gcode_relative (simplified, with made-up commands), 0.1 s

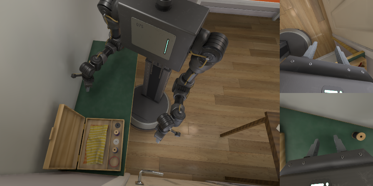R 343 -371 87, 22 -18 -96, -65 -76 0, 48. L 405 258 108, 18 11 -98, 97 -18 16, 60. Base. Camera 639 200 1155, -38 -18 -91, -49 87 3

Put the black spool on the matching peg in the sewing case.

T1 G91 G1 X-19.5 Y-14.1 Z-0.8 A0.3 B0.4 C-3.1 S47.8
